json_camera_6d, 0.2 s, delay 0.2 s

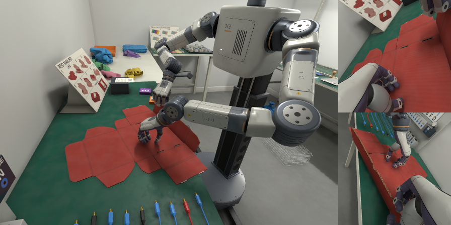R -29 -22 876, -10 88 46, -42 38 -82, 6, tips 16 17 107, 19 31 83, 6 44 74, -10 40 66, -22 39 60. L -71 113 725, -7 85 52, 88 29 -37, 22, tips 15 -28 125, 21 -65 126, 4 -65 125, -12 -65 122, -28 -67 109. Base. Camera 496, 6 -85 -52
{"right": {"position": [-0.029, -0.022, 0.876], "rotation": [0.903, 0.271, -0.334, -0.420, 0.382, -0.823], "gripper": 0.006, "thumb": [0.016, 0.017, 0.107], "index": [0.019, 0.031, 0.083], "middle": [0.006, 0.044, 0.074], "ring": [-0.010, 0.040, 0.066], "little": [-0.022, 0.039, 0.060]}, "left": {"position": [-0.071, 0.113, 0.725], "rotation": [0.468, -0.433, 0.771, 0.881, 0.293, -0.371], "gripper": 0.022, "thumb": [0.015, -0.028, 0.125], "index": [0.021, -0.065, 0.126], "middle": [0.004, -0.065, 0.125], "ring": [-0.012, -0.065, 0.122], "little": [-0.028, -0.067, 0.109]}, "base": [0.000, 0.000, 0.000]}

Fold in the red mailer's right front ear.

{"right": {"position": [-0.077, -0.027, 0.901], "rotation": [0.896, 0.281, -0.345, -0.434, 0.382, -0.816], "gripper": 0.006, "thumb": [0.016, 0.017, 0.107], "index": [0.019, 0.031, 0.083], "middle": [0.006, 0.044, 0.074], "ring": [-0.010, 0.040, 0.066], "little": [-0.022, 0.039, 0.060]}, "left": {"position": [-0.069, 0.129, 0.730], "rotation": [0.467, -0.436, 0.770, 0.882, 0.290, -0.371], "gripper": 0.029, "thumb": [0.012, -0.020, 0.126], "index": [0.021, -0.065, 0.125], "middle": [0.004, -0.065, 0.126], "ring": [-0.012, -0.065, 0.122], "little": [-0.028, -0.067, 0.109]}, "base": [0.000, 0.000, 0.000]}
